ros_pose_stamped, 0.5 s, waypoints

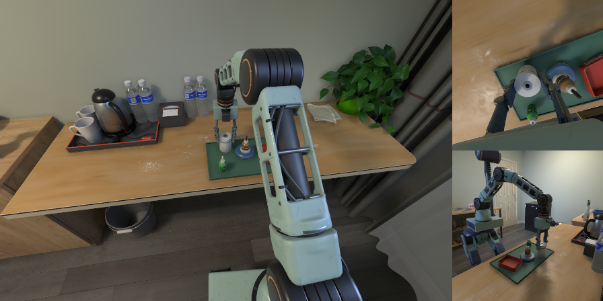R 633 94 74, -1 0 -100, 0 -100 0, 55. Camera 0 130 649, 69 -4 -72, -6 -100 0
pose: {position: {x: 0.6330, y: 0.0937, z: 0.0737}, orientation: {x: -1.000, y: -0.001, z: 0.003, w: 0.002}}
gripper: {position: 0.0552}

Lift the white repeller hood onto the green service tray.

pose: {position: {x: 0.6330, y: 0.0937, z: 0.0737}, orientation: {x: -1.000, y: -0.001, z: 0.002, w: 0.002}}
gripper: {position: 0.0783}
